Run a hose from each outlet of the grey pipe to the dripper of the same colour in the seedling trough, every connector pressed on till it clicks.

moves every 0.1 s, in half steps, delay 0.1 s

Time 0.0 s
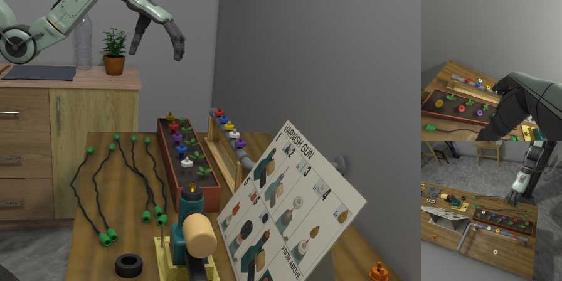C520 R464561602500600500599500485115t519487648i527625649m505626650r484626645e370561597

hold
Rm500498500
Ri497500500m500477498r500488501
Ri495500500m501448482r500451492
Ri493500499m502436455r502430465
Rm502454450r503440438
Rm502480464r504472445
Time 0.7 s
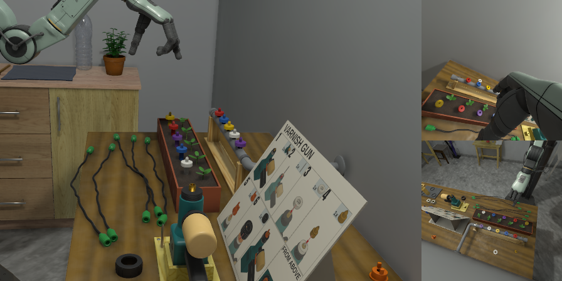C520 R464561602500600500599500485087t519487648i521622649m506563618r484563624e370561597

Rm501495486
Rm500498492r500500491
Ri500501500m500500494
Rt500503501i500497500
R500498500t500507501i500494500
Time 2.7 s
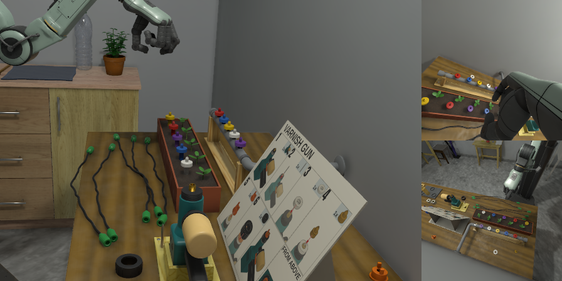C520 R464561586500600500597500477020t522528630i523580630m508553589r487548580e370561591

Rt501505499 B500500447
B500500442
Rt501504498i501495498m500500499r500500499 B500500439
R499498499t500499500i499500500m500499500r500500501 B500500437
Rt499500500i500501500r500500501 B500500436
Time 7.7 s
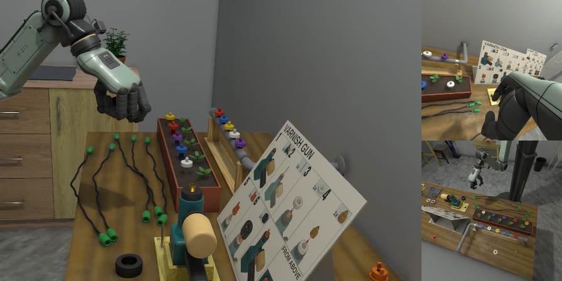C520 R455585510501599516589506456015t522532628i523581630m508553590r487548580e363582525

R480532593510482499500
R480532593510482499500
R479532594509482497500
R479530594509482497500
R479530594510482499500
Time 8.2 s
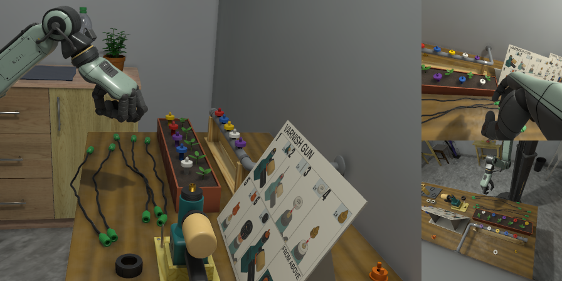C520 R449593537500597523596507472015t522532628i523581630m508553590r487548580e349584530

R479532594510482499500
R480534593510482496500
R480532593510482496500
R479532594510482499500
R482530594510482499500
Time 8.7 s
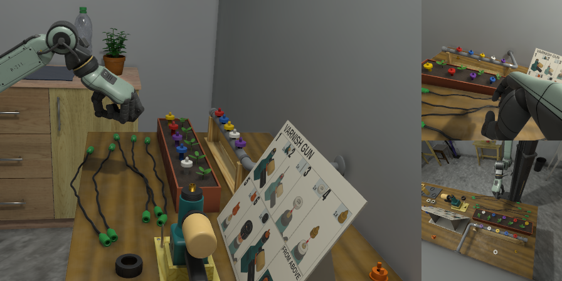C520 R444602563497595530599506490015t522532628i523581630m508553590r487548580e339584530

R482532594509482497500
R480532596509482497500
R480530596510482499500
R482530594511482498500
R482532594510482496500
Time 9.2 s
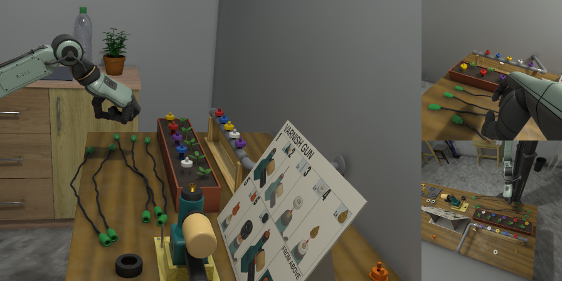C520 R438611590492593536600505507015t522532628i523581630m508553590r487548580e338584528

R482532594509482497500
R482532594510482499500
R482534594510484499500
R482536594509484497500
R480542590507486496500
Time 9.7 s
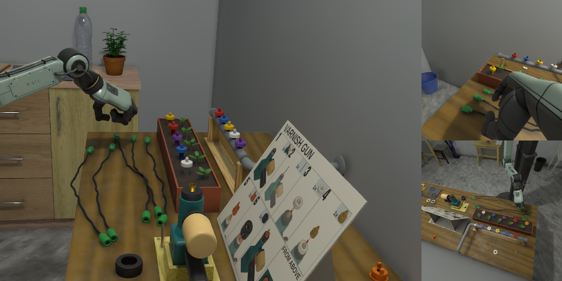C520 R432620617488590541597502524015t522532628i523581630m508553590r487548580e342584530

R483546584506490497500
R487552570506494500500
R491552552
R495546527
R501534510
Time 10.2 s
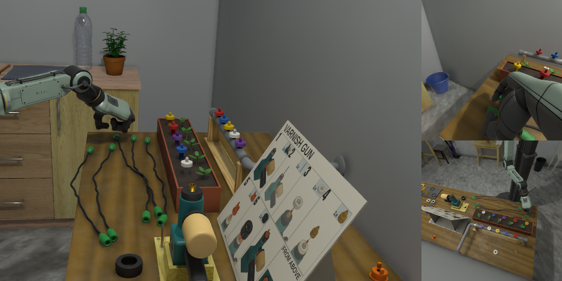C520 R428634636485589543595500531015t522532628i523581630m508553590r487548580e348584536

R503518500
R501506499
hold
hold
hold
R503506503499500499500
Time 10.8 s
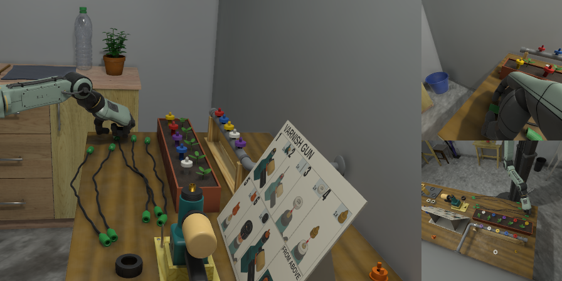C520 R428637636486589544595500531015t522532628i523581630m508553590r487548580e348584537

R508514506497502500500
R510516507
R508516506499502499500
R506514503499502499500
R503512500
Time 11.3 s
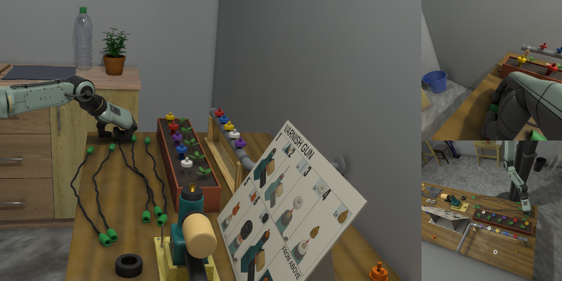C520 R430641638487590542596500530015t522532628i523581630m508553590r487548580e350583539

R503508494
R503506489
R503504486
R503502486
R502502490i499500500
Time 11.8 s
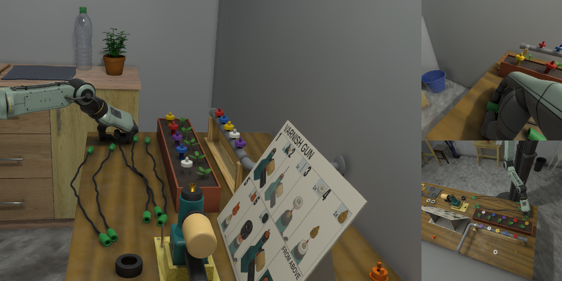C520 R431643635487590542596500529015t522532628i523581630m508553590r487548580e350583538

hold
hold
Rt499499501
hold
Ri500500501
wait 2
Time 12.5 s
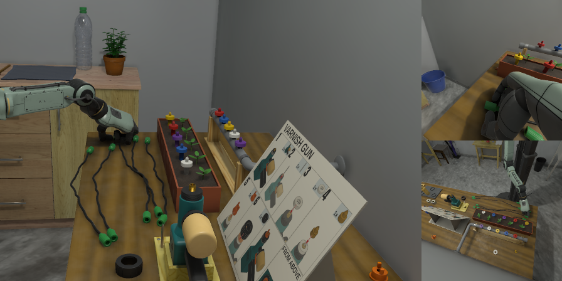C520 R431643635487590542596500529015t523532629i523581630m508553590r487548580e350583538

R500502500
hold
R500500500t499503500i500496500
Rt500505500i501495500
R500498500i501495500
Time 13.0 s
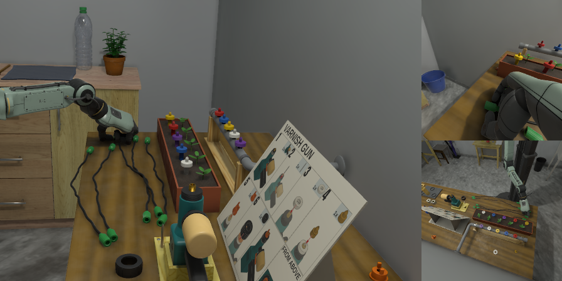C520 R431642634487590542596500529015t522533629i523580631m508553590r487548580e350583538

Rt500503500i501495500
Ri500495500
Rt500501500i500495500
Rt500502500i501495500
Rt500501499i500497499r500500499
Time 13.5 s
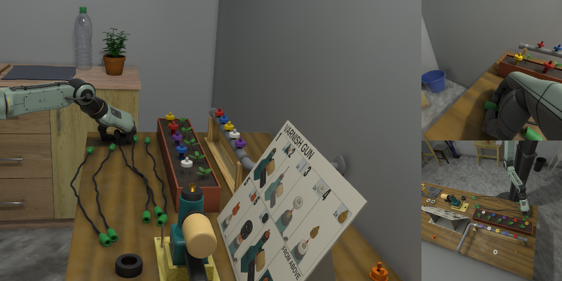C520 R431642634487590542596500529006t522537629i524572631m508553590r487548580e350583538

Rt501507496i502492495m500500497r500500497
Rt501513493i502488492m500499496r500500496
R500498500t502515493i503487492r500500496
R500496500t502516493i503486493m500500496r500500496
R500494500t502515494m500500496r500500497
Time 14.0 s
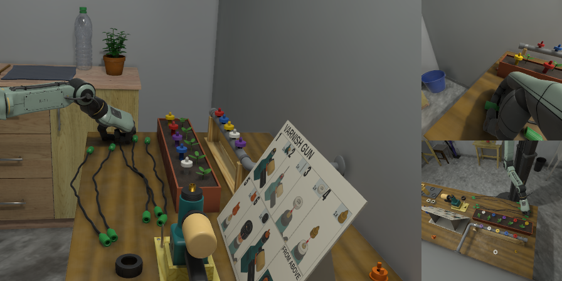C520 R431642635487590542596500529003t522539627i525569629m508552586r487548576e350583538

R500490500m500500496r500500497
R500480500m500500496r500501497
R500466500
R499450499499500499500t504515492m500500496r500501497
R494430497497498497500
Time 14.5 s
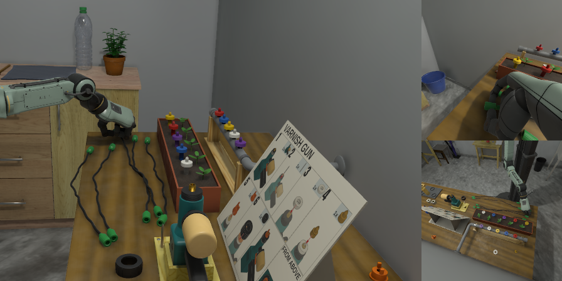C520 R431637634487590542596500529002t521539629i529568630m508552580r487549571e349583537

R492414497493496493500m500501497r500501498
R492404497489494488500
R492396497483490485500t504516492m500502499r500502499
R490396495481488482500
R489396497481488480500
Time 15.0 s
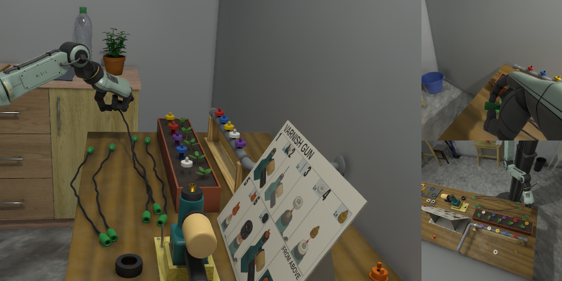C520 R430613633494594534594494534003t521539628i529569630m508553576r487551568e349583538

R489394497481488480500
R490396495479488481500t505516492i498486493r499500499
R496396493479488481500
R506402483479488481500
R519408474479488481500t504516492i502487493
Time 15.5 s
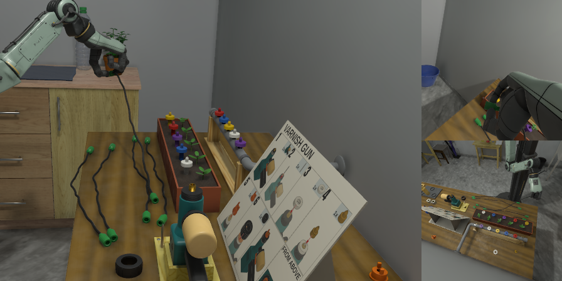C520 R428585631510598517588483545004t523539629i525569630m508554576r486552567e354582546

R538426461479488481500
R558452448479490481500
R572480443481490480500
R577502441481488480500
R577520441479488478500
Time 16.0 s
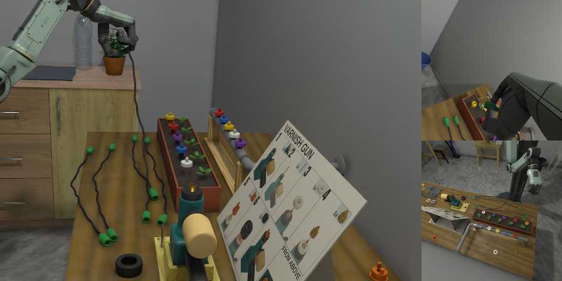C520 R441568618527596500578478558004t525539628i524569630m508554576r486551567e362580552

R575528446479488478500
R575534446479488478500
R577534447481490477500
R577534447481490477500
R575536446481488477500
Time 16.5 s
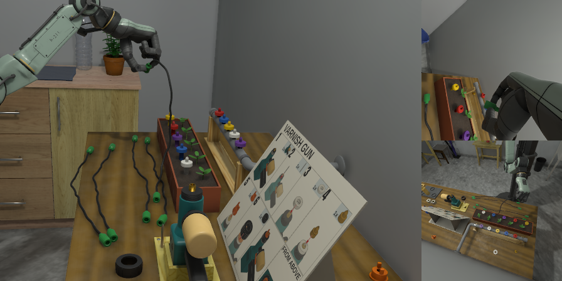C520 R463575602546588486566476571004t525539628i524569630m508554576r486551567e363581545

R577536444479488475500
R577534444479488475500
R577532444479488478500
R577532444479488478500t501516492
R578528446481488477500
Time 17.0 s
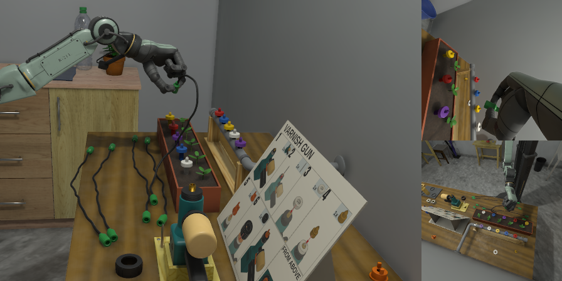C520 R485584585565572477553479582004t525539628i524569630m508554576r486551567e363581540

R578524443481488477500
R580520441481488477500
R580518441481488477500
R581514443481490480500
R582512442484492483500
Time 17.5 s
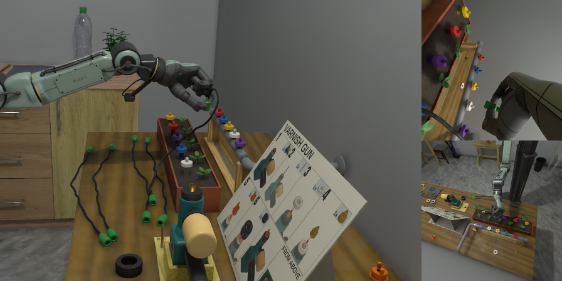C520 R508589569581552473539486591004t524539628i524569630m508554576r486551567e370580537

R577512444490494487500
R565516452496496493500
R551520466497498497500
R530524482
R513520493
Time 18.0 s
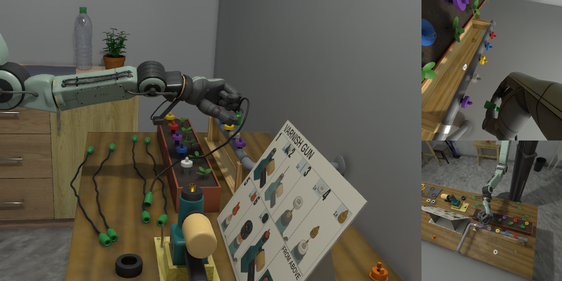C520 R527593555587541473533491594004t524539628i524569630m508554576r486551567e384575534

hold
R500500500
hold
hold
hold
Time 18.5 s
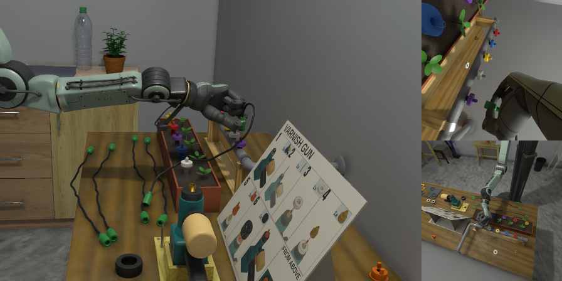C520 R529596554587541473533491594004t524539628i524569630m508554576r486551567e386574533

Rt501515493
R500500500
hold
R500504500499504501500
R501508501497510503500
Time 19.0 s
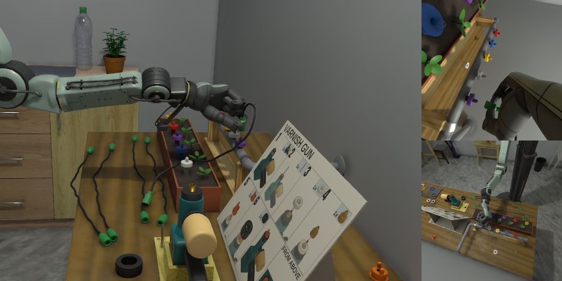C520 R529596554587541473533491594004t524539628i524569630m508554576r486551567e386574533

R500510503496512501500
R500510503496514501500
R500512503496514501500
R501510501494514503500
R500510503496512501500
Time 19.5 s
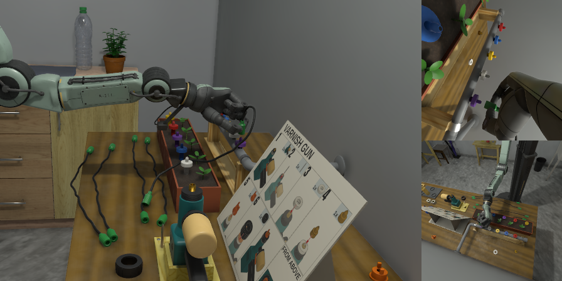C520 R529599554582542462544495590004t524539628i524569630m508554576r486551567e386574536

R501508501499508501500
R499510501
R500510500
R499512499t500515493
R500510500
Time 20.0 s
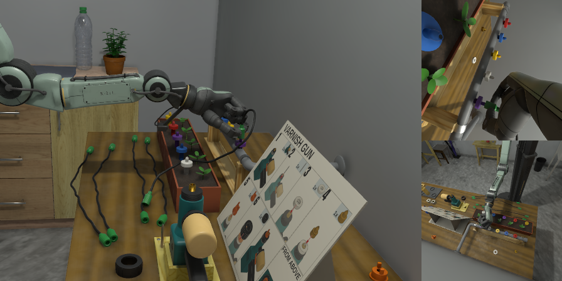C520 R529602554579542456549498587004t524539628i524569630m508554576r486551567e386574537

R500512500
R499514499
R500518497
R500520497
R500522497
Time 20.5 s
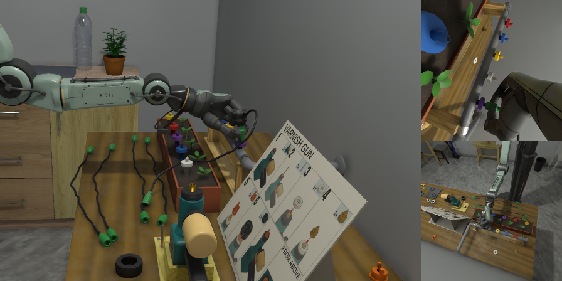C520 R529603554580542456549497587003t521540628i524569630m508554576r486551567e386574538

R500526497
R500528497
R500532497
R499536496i503485492
R500534497
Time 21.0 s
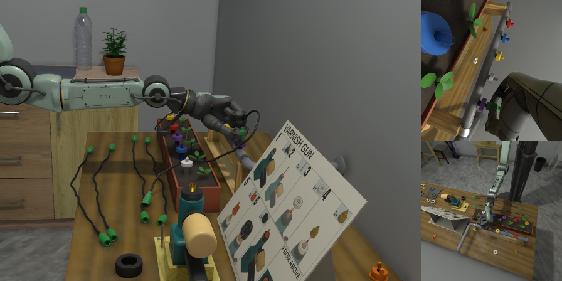C520 R529605554580542456549497587003t519540628i524569630m508554576r486551567e386573538

R500538497
R500544497
R506506500500500500500
R506504500
hold
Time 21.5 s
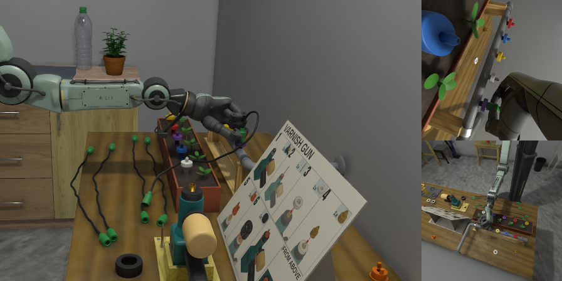C520 R530605554580541456549496587003t519539628i524569630m508554576r486551567e387573538

hold
hold
hold
R503506500
R503504500
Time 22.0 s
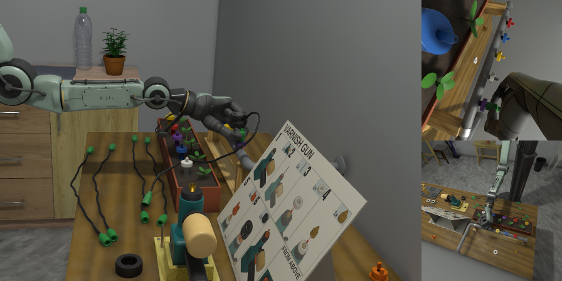C520 R530605554580541456549496587004t520539628i525568629m508554576r486551567e386574538

hold
hold
R501502501
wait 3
R503502500t502510496i502492496
R503504500t500502499i500498499
Rt500499500i499500500
Ri499500500
Rt500499500i500501500
R504504499t500499500
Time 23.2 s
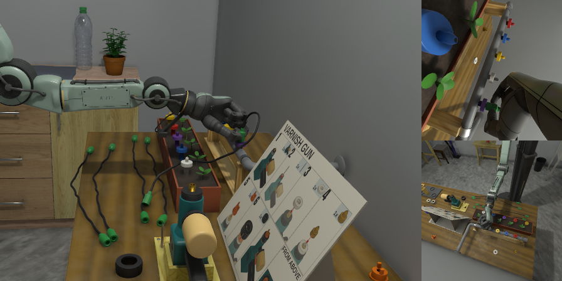C520 R530605554580541456549496587006t520537628i524570630m508554576r486551567e386574538

Rt501495501i500504500
Rt502491501i499511500m500499505r500498505
Rt503491502i499511500m500498509r501497508
Rt502498500i499506500m500498509r501498509
Rt501502500m500500507r500499507
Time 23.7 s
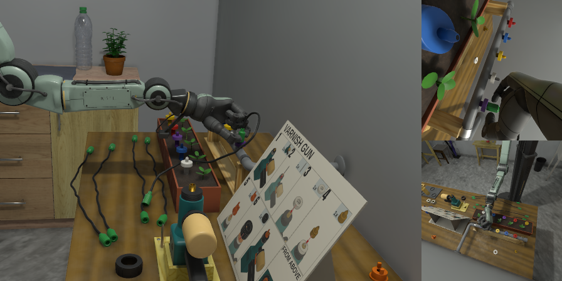C520 R530605554580541456549496587019t521529629i524579630m508553581r486549572e387573538

Rt500504499m500500505
R493496504r500500503
R480490511
R465478519t500501500
R453458526
